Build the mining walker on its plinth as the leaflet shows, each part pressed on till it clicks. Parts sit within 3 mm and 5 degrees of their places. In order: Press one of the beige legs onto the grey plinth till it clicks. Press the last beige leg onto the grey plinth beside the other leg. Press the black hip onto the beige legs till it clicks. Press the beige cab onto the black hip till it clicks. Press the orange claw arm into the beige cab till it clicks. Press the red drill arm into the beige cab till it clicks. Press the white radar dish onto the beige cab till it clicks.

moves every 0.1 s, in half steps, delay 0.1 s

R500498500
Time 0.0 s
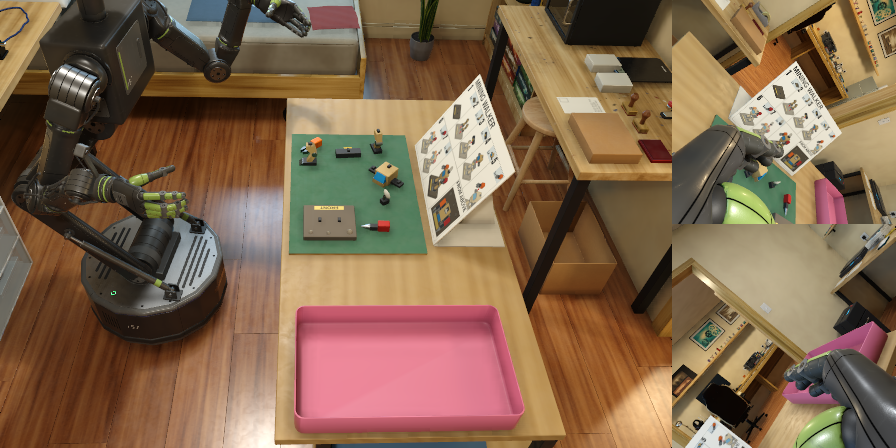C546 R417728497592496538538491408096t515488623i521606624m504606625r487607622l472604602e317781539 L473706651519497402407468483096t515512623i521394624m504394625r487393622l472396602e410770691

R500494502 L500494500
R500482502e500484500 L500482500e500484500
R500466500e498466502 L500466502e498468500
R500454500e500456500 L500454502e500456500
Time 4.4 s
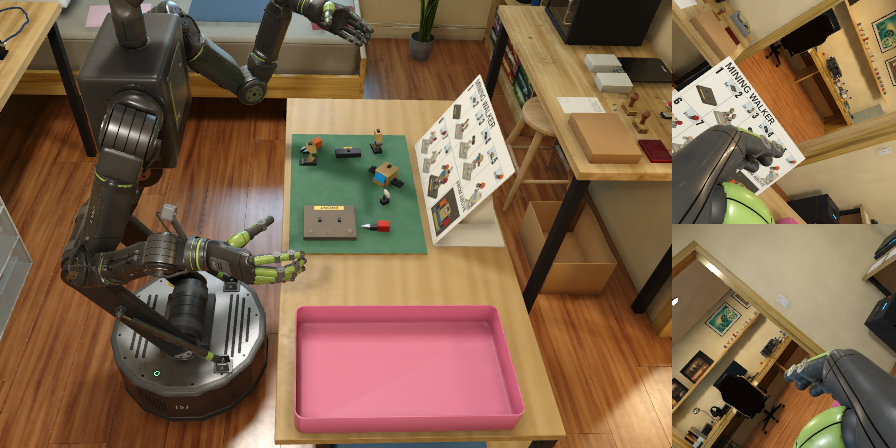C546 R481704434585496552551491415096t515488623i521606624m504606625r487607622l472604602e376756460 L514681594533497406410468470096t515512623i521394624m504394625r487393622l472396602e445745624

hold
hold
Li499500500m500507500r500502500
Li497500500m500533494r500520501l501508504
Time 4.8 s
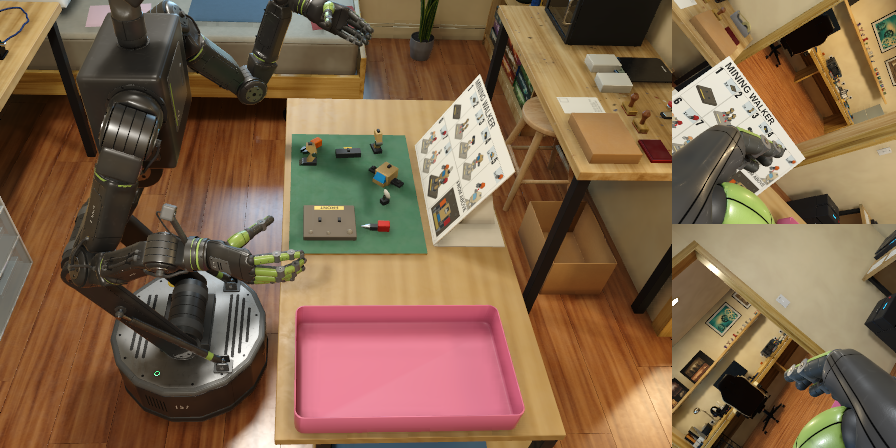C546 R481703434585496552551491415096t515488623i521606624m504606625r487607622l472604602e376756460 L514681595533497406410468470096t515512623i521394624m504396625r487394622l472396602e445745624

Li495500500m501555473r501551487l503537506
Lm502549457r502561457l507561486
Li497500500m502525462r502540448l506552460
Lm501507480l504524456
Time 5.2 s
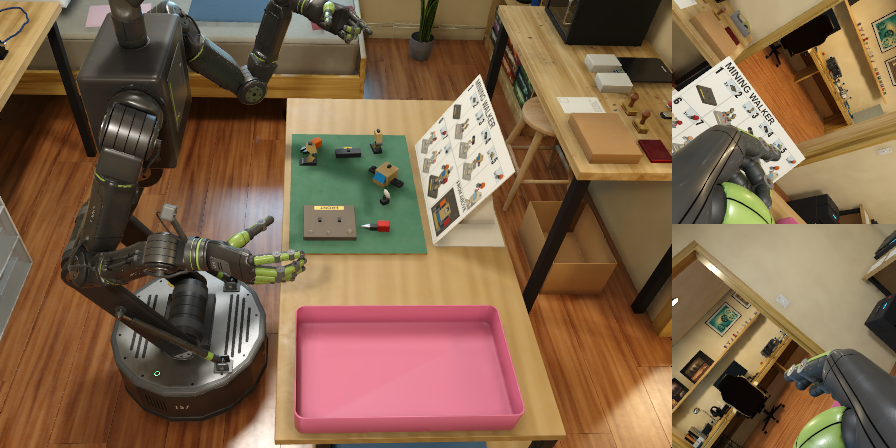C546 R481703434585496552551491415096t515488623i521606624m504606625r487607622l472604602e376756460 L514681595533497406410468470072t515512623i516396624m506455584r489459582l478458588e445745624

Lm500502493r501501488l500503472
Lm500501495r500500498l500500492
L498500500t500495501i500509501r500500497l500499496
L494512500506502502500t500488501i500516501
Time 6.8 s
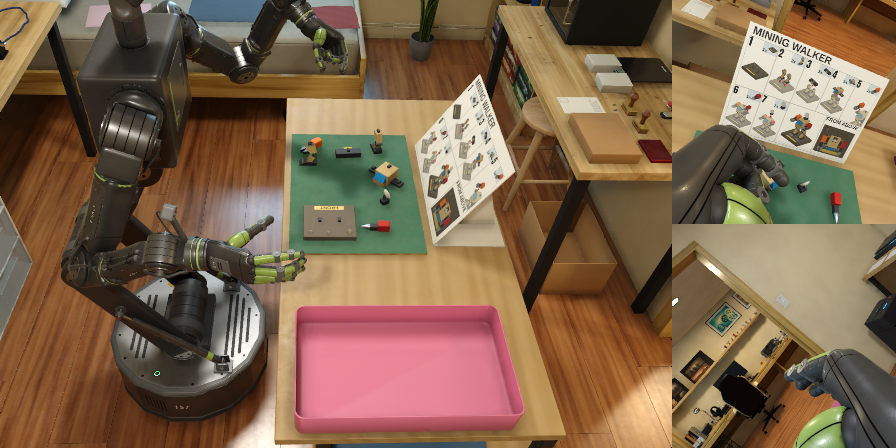C546 R481703434585496552551491415096t515488623i521606624m504606625r487607622l472604602e376756460 L504710593510561422408475469026t515481624i515425626m506457574r490460566l479461559e437738644

L484536495534512504500e498470532
L486534495536512502500e496464536
L488534495536512500500e501470524
L486534493534512500500e507482512
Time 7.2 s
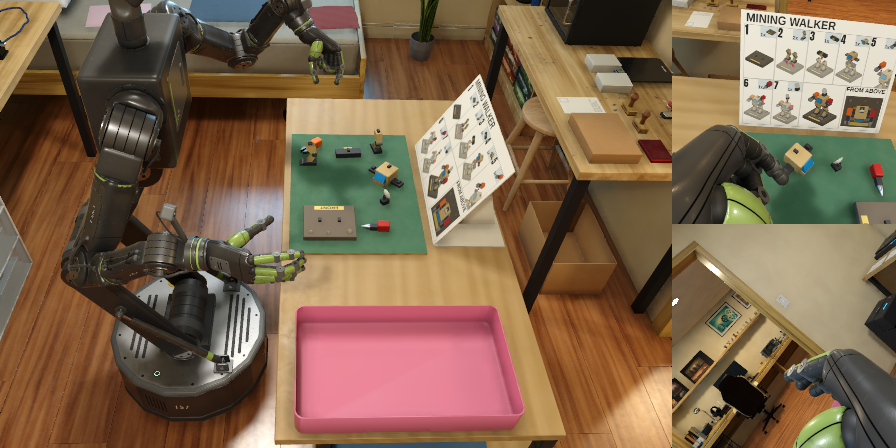C546 R481703434585496552551491415096t515488623i521606624m504606625r487607622l472604602e376756460 L501719592503581441406482471026t515482624i515424625m506457574r490460566l479461559e437731650

L485536491534510500500e507476516
L486536493536510498500e505470520
L486536493536512498500e509480510
L484538493534512498500
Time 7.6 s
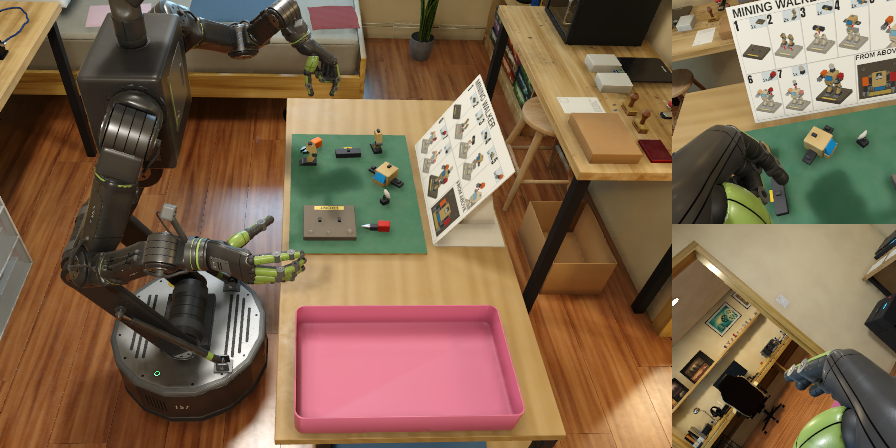C546 R481703434585496552551491415096t515488623i521606624m504606625r487607622l472604602e376756460 L498727592500592462404489474026t515482624i515424625m506457574r490460566l479461559e438727653

L483538491534510496500
L484540493534510496500
L484540493534512496500
L481542491534512494500
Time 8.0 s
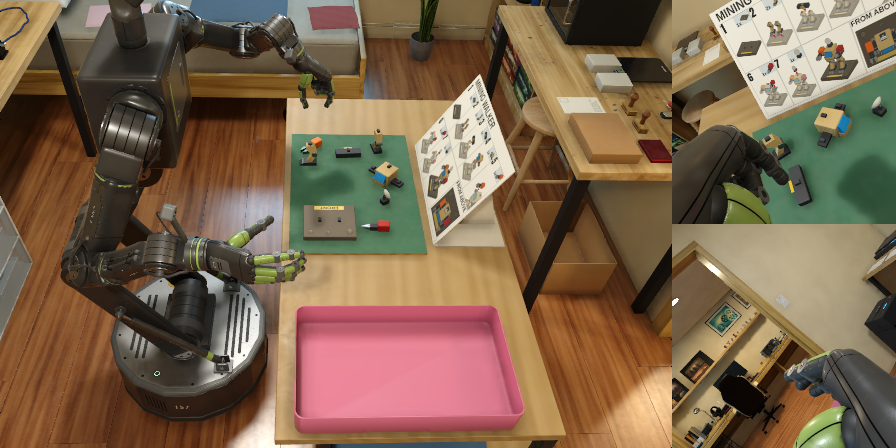C546 R481703434585496552551491415096t515488623i521606624m504606625r487607622l472604602e376756460 L495736591500599487402497480026t515482624i515424625m506457574r490460566l479461559e440726652

L481546491536512494500
L479548491536512494500
L479550491534510492500
L482550493530508492500
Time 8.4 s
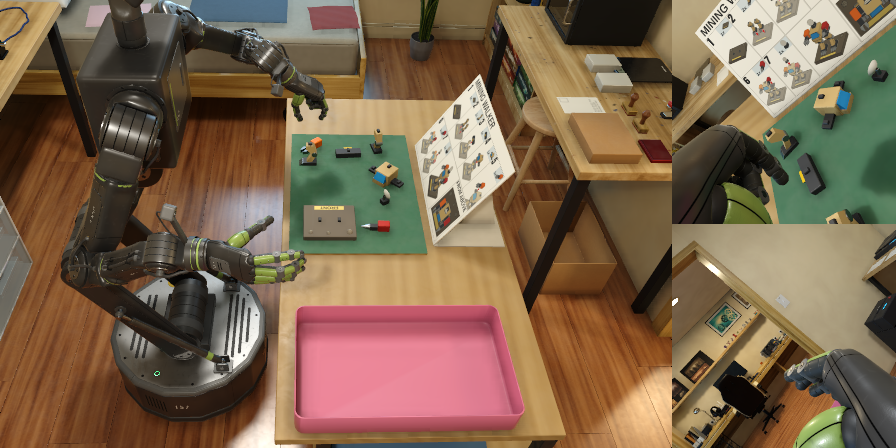C546 R481703434585496552551491415096t515488623i521606624m504606625r487607622l472604602e376756460 L491747590504599514401506490026t515482624i515424625m506457574r490460566l479461559e442729649

L482546495526508493500
L484538497520508493500
L486534497516506495500
L492526498510504497500
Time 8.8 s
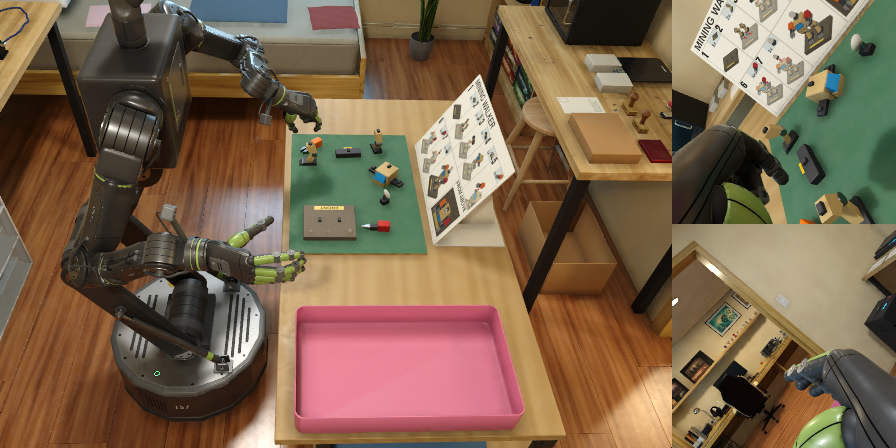C546 R481703434585496552551491415096t515488623i521606624m504606625r487607622l472604602e376756460 L488756589511594531401513497026t515482624i515424625m506457574r490460566l479461559e441732646

L496520498506502498500
L498510500
hold
hold
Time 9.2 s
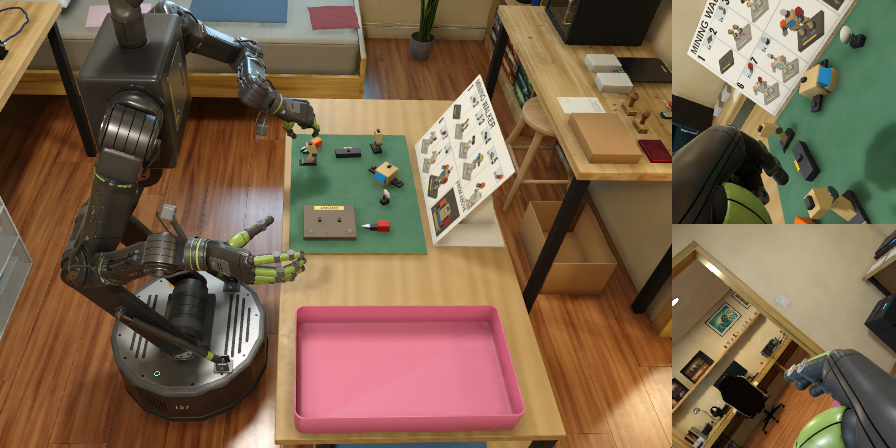C546 R481703434585496552551491415096t515488623i521606624m504606625r487607622l472604602e376756460 L487760589513593535401514499026t515482624i515424625m506457574r490460566l479461559e440734645

hold
hold
L498498502
hold
hold
L500498502
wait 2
L506508506
L513520511
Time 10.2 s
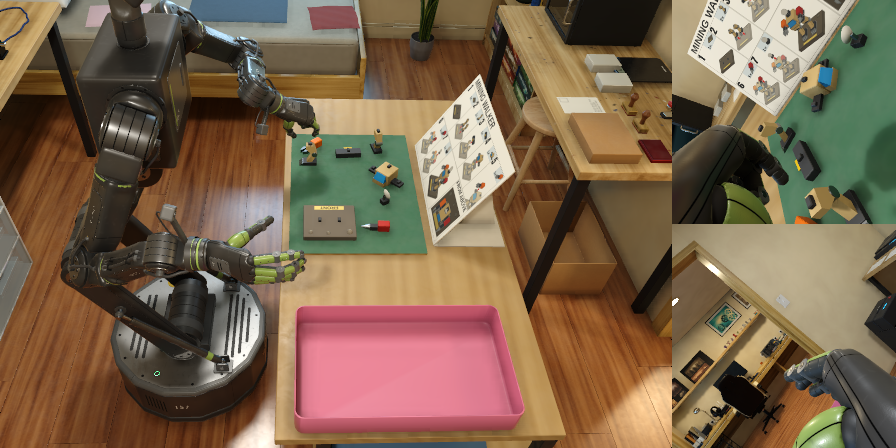C546 R481703434585496552551491415096t515488623i521606624m504606625r487607622l472604602e376756460 L488761590513593535401514499026t515482624i515424625m506457574r490460566l479461559e440734646

L517530515500498500500e491494513
L519536517
L517534513500498500500
L508530508t501496500i500504500
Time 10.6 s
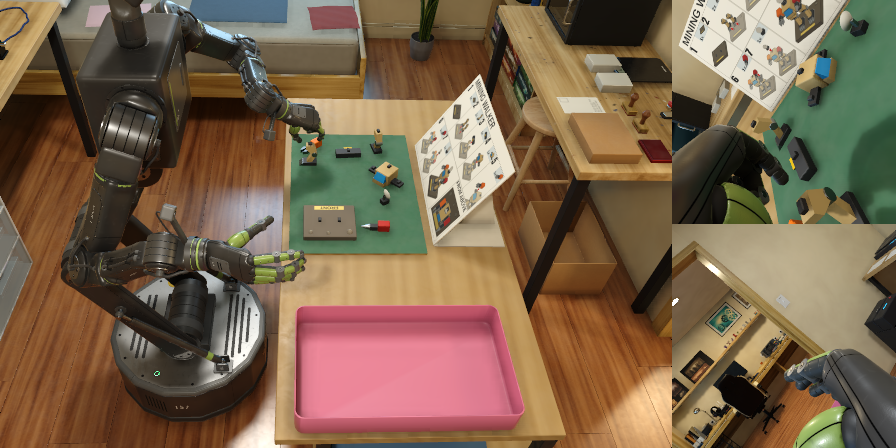C546 R481703434585496552551491415096t515488623i521606624m504606625r487607622l472604602e376756460 L492768593512593536401514497026t515482624i515424625m506457574r490460566l479461559e438733648

L502522502
L498514502t500499500i499500500
L498506500t500491499i500508499m500500499l500500499
Lt500499500i500501500m500499500l500500501
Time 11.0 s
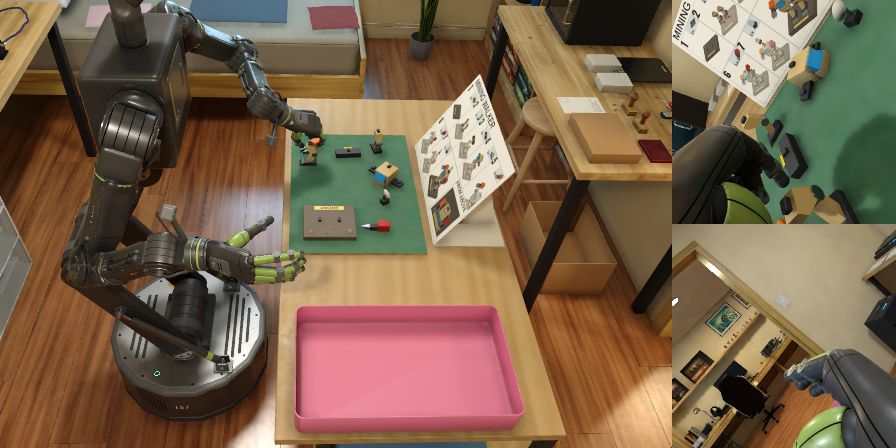C546 R481703434585496552551491415096t515488623i521606624m504606625r487607622l472604602e376756460 L492772593512593536401514497022t515479624i515427625m506457574r490460566l479461559e437734648

L500498500t501489498i502511498m500500499r500499499l500500499
Lt500498500i500503500m500500501r500499500l500500501
Lt499498501i499502501r500500501
Lt500497500i500503500
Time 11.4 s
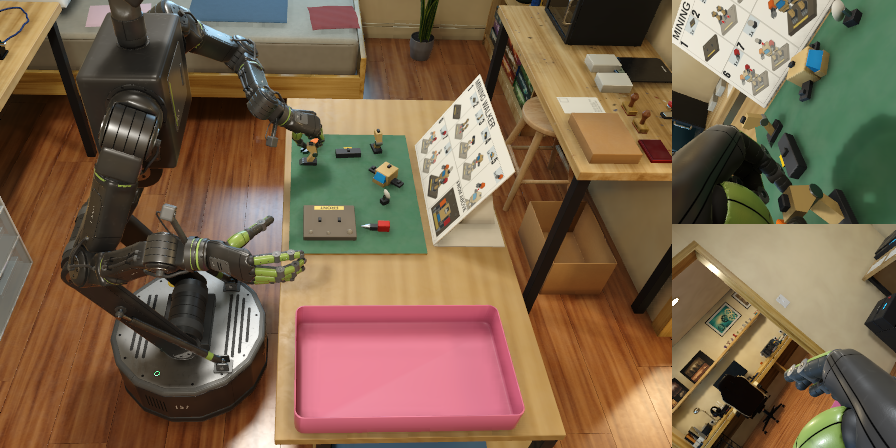C546 R481703434585496552551491415096t515488623i521606624m504606625r487607622l472604602e376756460 L492772593512593536401514497012t515472624i515433625m506457574r490460566l479461560e436734648

Lt501484495i502515495m500500497r500500498l500500498
Lt503471488i505528488r500500497l501500497
Lt503470488i505529488m500500497r500500497
Lm500500497r500500497l501499497
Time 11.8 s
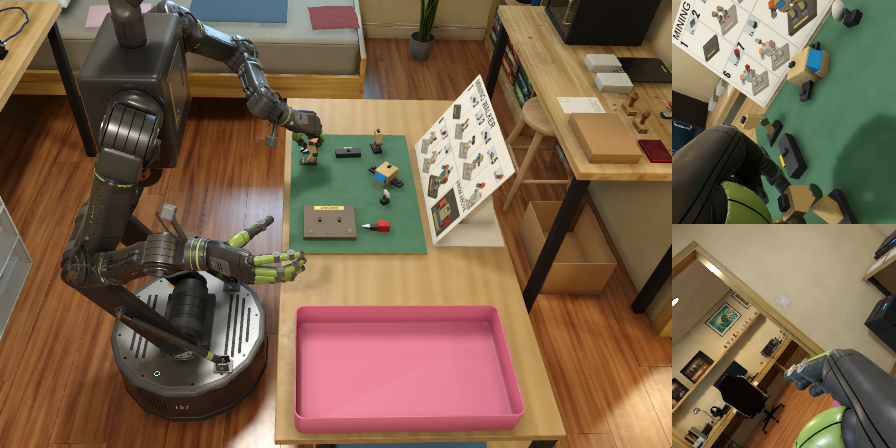C546 R481703434585496552551491415096t515488623i521606624m504606625r487607622l472604602e376756460 L492772593512593536401514497008t515469623i515436624m506457571r490460564l479461557e437734648

Lm500500497r500500497
Lm500500497r500500497l500500498
Lm500500497r500500497l500500498
hold
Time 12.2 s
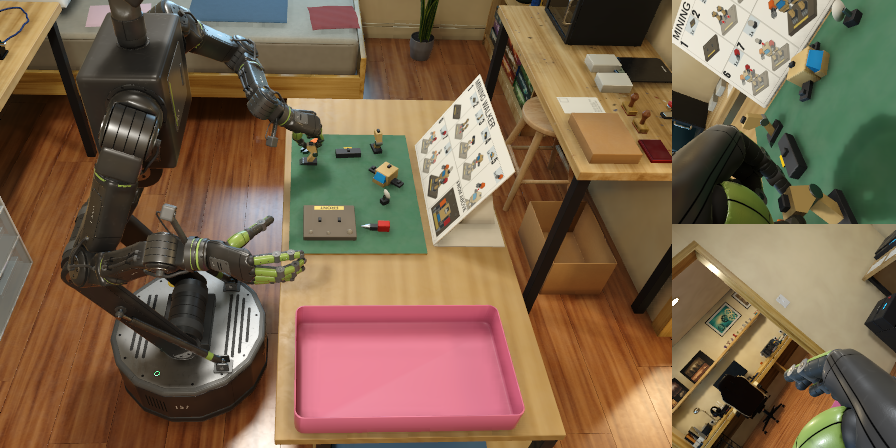C546 R481703434585496552551491415096t515488623i521606624m504606625r487607622l472604602e376756460 L492772593512593536401514497008t515470624i515436625m506457568r490460560l479460555e437734648

L500496500m500500497r500499497l500499498
L499488490500504500500
L501478478500510500500
L502478466500518500500m500499498r500499499l500499498
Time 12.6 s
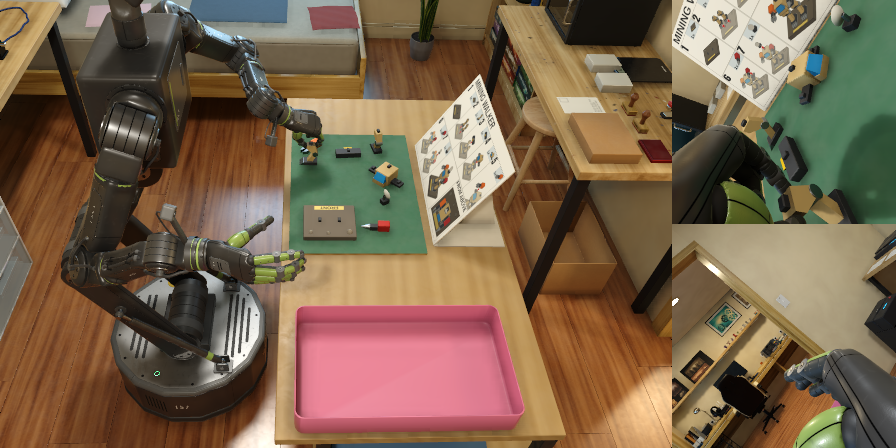C546 R481703434585496552551491415096t515488623i521606624m504606625r487607622l472604602e376756460 L492770591513593536401514500008t515470624i515436625m507457565r490459557l478459552e437734647

L504482456498526500500
L503488452498532500500
L503490452498536500500r499499499e516490497
L503490452498536500500e516486501
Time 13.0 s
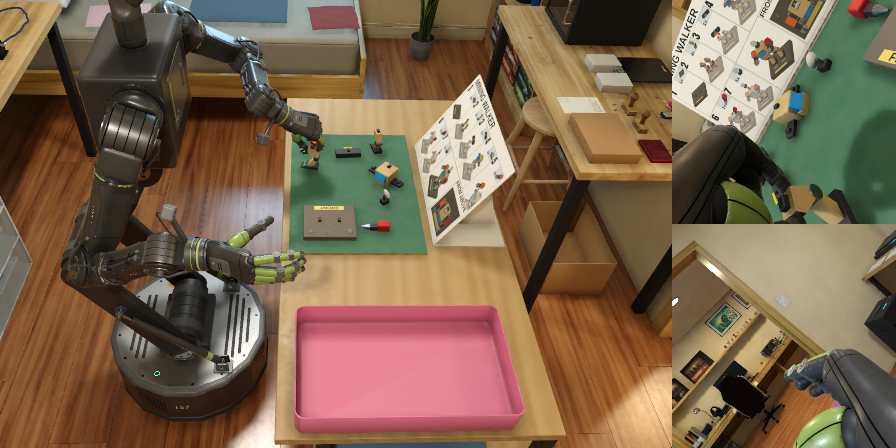C546 R481704434585496552551491415096t515488623i521606624m504606625r487607622l472604602e376756460 L494767580520593531404513524009t515470624i515436625m507456563r490458556l478458551e441733645

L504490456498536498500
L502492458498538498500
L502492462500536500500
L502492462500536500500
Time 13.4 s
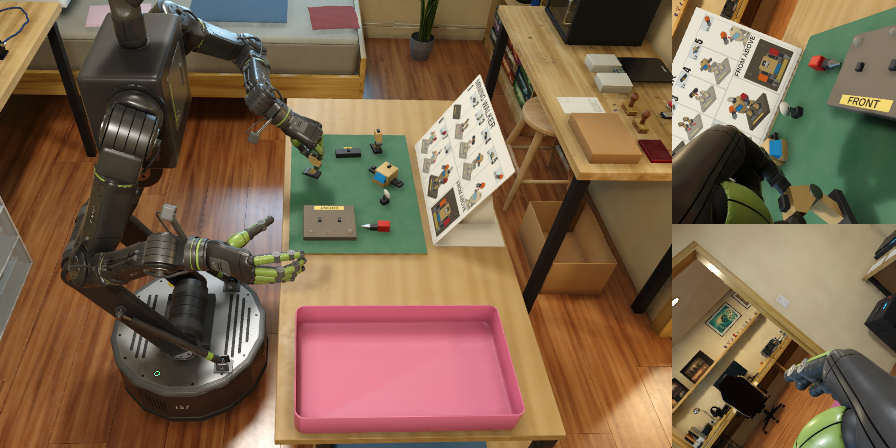C546 R481703434585496552551491415096t515488623i521606624m504606625r487607622l472604602e376756460 L495765571528593525412514546009t515470624i515436625m507456563r490458556l478458551e443731645

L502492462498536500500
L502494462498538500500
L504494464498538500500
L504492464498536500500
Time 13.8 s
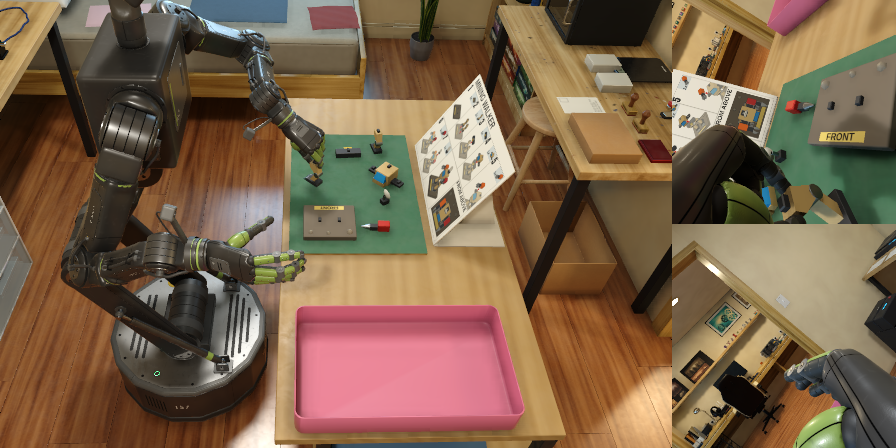C546 R481703434585496552551491415096t515488623i521606624m504606625r487607622l472604602e376756460 L496764562534593516429514569009t515470624i515436625m507456563r490458556l478458551e445728646

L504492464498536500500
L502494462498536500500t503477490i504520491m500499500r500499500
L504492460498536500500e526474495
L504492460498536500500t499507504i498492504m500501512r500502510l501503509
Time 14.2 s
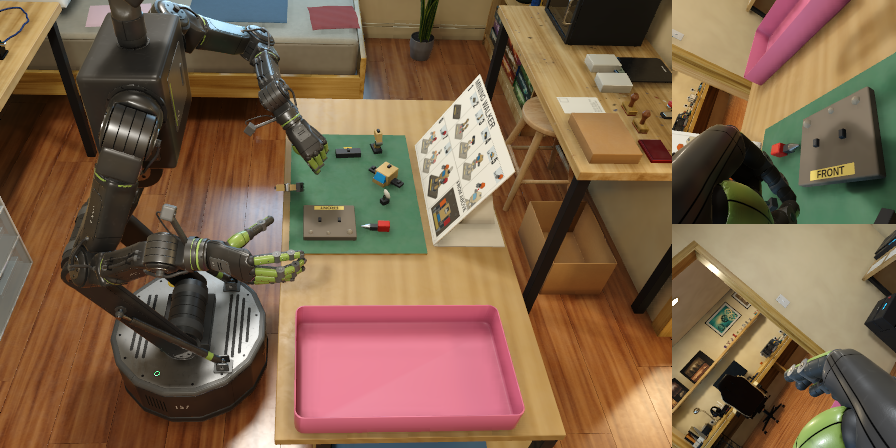C546 R481703434585496552551491415096t515488623i521606624m504606625r487607622l472604602e376756460 L497763553536593506450514586000t515457621i517448621m507455563r490457556l478458551e449724645

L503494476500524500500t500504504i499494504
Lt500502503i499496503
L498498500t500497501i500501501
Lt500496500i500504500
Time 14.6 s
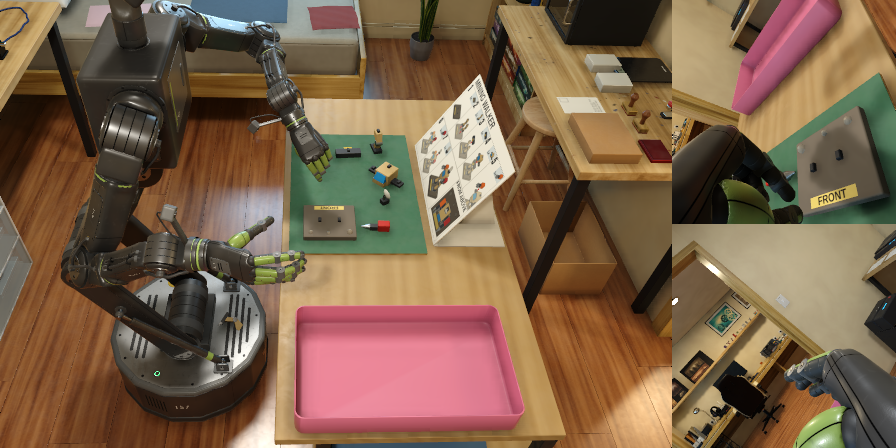C546 R481704434585496552551491415096t515488623i521606624m504606625r487607622l472604602e376756460 L498762548537593501463514592000t515460624i516443626m507456574r490460566l479461559e453720644

Li501505500
Lt500499500
L496490500t500515500i499488500
L492476496500498500500t500525500i498477500
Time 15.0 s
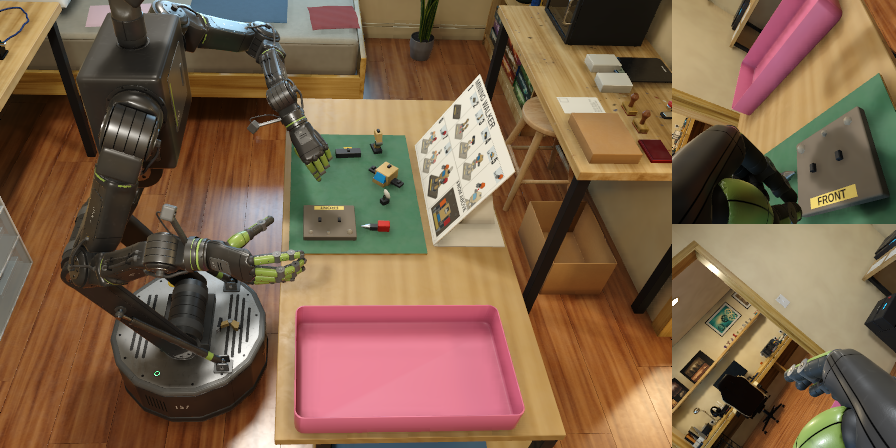C546 R481703434585496552551491415096t515488623i521606624m504606625r487607622l472604602e376756460 L497762548537593501463514592000t515459625i517446626m507456575r490460566l479461559e453721644

L488472493496492504500i499478499
L483480489492482508500
L479490487491476511500
L479496487489472513500
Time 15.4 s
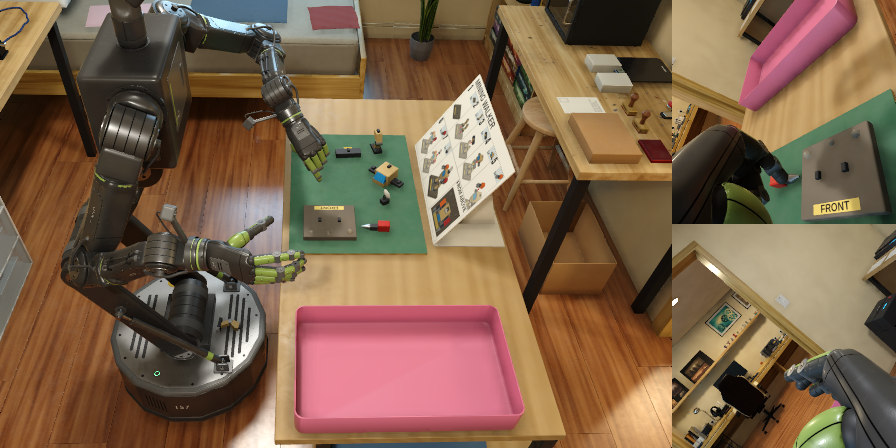C546 R481703434585496552551491415096t515488623i521606624m504606625r487607622l472604602e376756460 L494758546533595500454516587028t515483625i515423625m507456575r490460566l479461559e454721642

L479496487487470511500
L481498487485470511500
L481498487485470511500
L481500491484470509500t500497500i499501501
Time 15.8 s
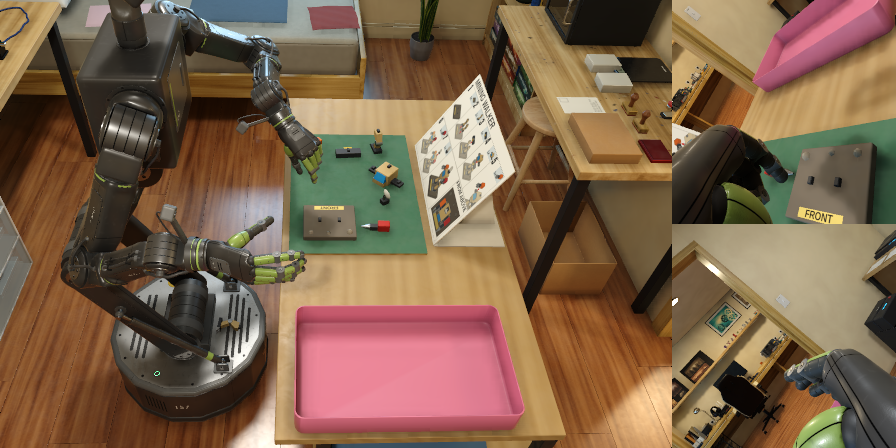C546 R481703434585496552551491415096t515488623i521606624m504606625r487607622l472604602e376756460 L489757542524597496432520571029t515484625i515422625m507456575r490460566l479461559e452730637

L481500491484470507500t500494500i499505501
L481502491484472507500i500505500
L481502489484472507500t500498499e487530479
L481502491482470505500t501492498i501509498m500500498r500500499l500500499
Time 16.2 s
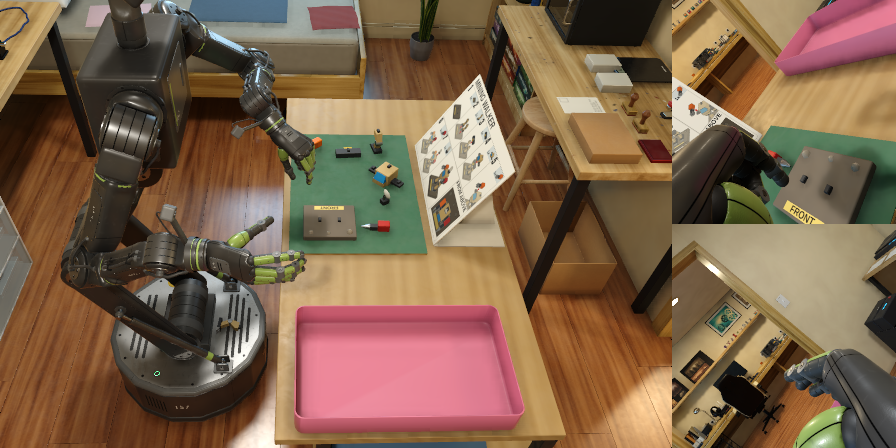C546 R481703434585496552551491415096t515488623i521606624m504606625r487607622l472604602e376756460 L485758539520597488417523551022t515478625i515427625m507456575r490460566l479461559e449737632

L481502491482470503500t500499500i500502500m499500500r500500501l500500501
L481502491482470503500r500500501l500500501
L481502491482470501500t500503501m500500501
L479502491482470499500
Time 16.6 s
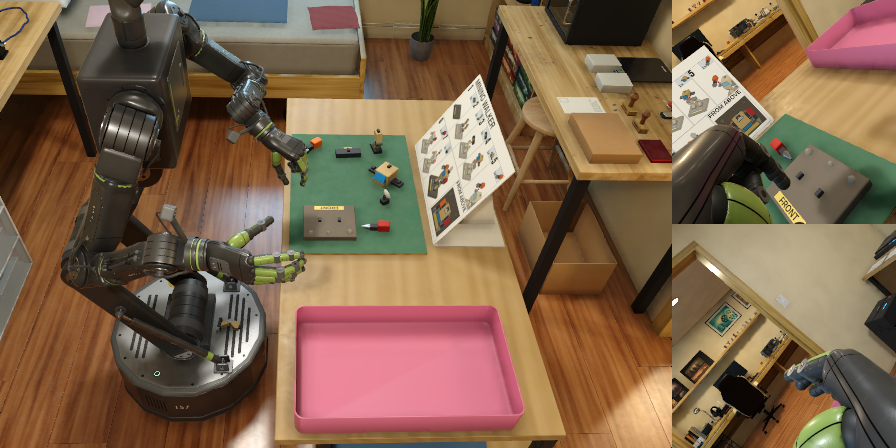C546 R481703434585496552551491415096t515488623i521606624m504606625r487607622l472604602e376756460 L482759537521596480408526530019t515477624i515429625m506456574r490460566l478461560e445744628

L479504489484470499500t500501500
L479504487484472499500e472532465
L479506489484474497500l501500499e472528469
L479506491486476497500e470526472
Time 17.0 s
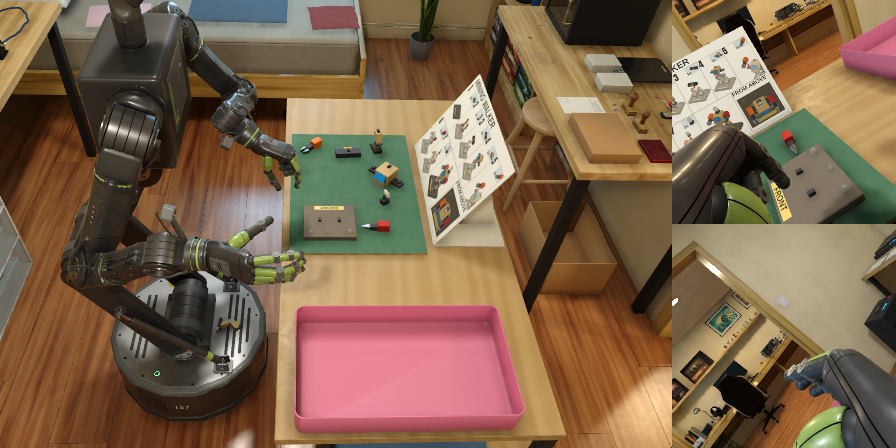C546 R481704434585496552551491415096t515488623i521606624m504606625r487607622l472604602e376756460 L478760534527592473405530505020t515478624i515429625m506456574r490460566l478461560e438752620

L481506491488480497500e472522473
L486504493490484497500e479516477
L488506495494488498500
L492508496496492500500
